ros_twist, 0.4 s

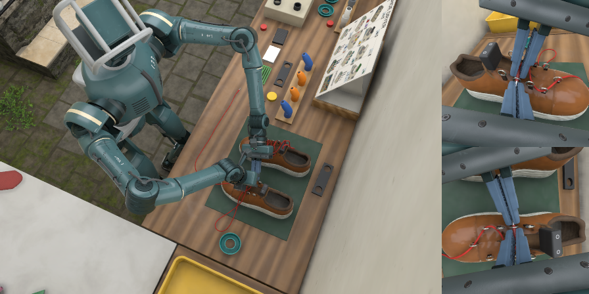R 559 -80 102, 34 27 -90, 92 12 38, 5. L 560 -45 88, 32 -81 -49, -91 -13 -38, 2. Base. Camera 676 -530 1392, -20 38 -90, 90 43 -2

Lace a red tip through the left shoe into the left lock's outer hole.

right_twist: {linear: {x: -0.001, y: 0.001, z: -0.001}, angular: {x: 0.00, y: -0.02, z: 0.00}}
right_gripper: {position: 0.020}
left_twist: {linear: {x: 0.000, y: 0.000, z: 0.000}, angular: {x: 0.00, y: 0.00, z: 0.00}}
left_gripper: {position: 0.000}
cmd_vel: {linear: {x: 0.000, y: 0.000}, angular: {z: 0.000}}
